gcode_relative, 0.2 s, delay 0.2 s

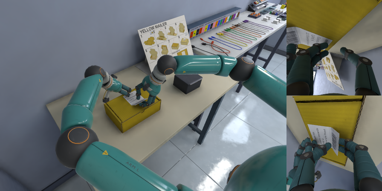R 605 133 903, 31 30 -90, -90 -21 -38, 14, tips 0 -16 145, 12 15 146, -12 16 146. L 706 181 897, 31 -53 -79, 82 56 -6, 30, tips 0 24 145, 12 -23 146, -12 -23 146. Base. Camera 114 376 1444, 65 -34 -68, -46 -89 0

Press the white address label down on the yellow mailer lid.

T1 G91 G1 X0.0 Y0.0 Z0.0 A0.0 B0.0 C0.0 S17.6
T2 G91 G1 X0.0 Y0.0 Z0.0 A0.0 B0.0 C0.0 S30.3
